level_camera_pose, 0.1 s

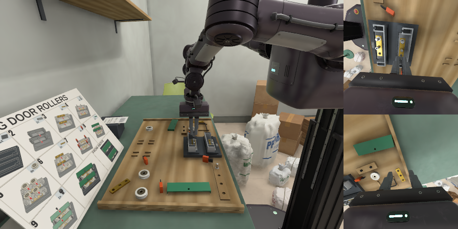R 92 319 889, 0 100 0, 32 0 95, 45. L 77 328 643, 0 100 -1, -100 0 6, 6. Base. Camera 1221, -1 36 93, 100 4 0
R523580472500600500532500595045 L519582411500600499400500506006 B500500500

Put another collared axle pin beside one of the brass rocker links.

L519584411500600500400500506000
